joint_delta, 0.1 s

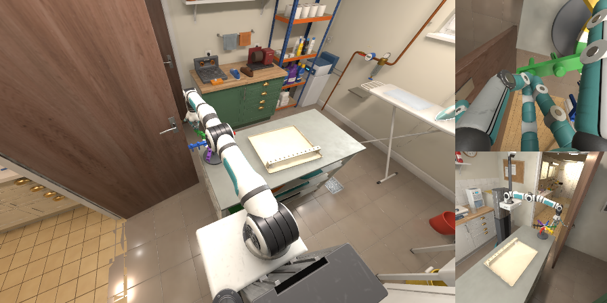R joints -3 77 23 1 78 -137, 828 47 216, 3 1 -100, -77 64 -2, 0, tips 0 -9 147, 103 -34 138, 5 1 149, -7 2 150, -104 -34 137. Torso joints 842. Base. Camera 14 158 932, 58 -25 -78, -39 -92 0

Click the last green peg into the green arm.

R502460554491485535510t500489500i504499497m502509499r495510500l493498494 B500500500
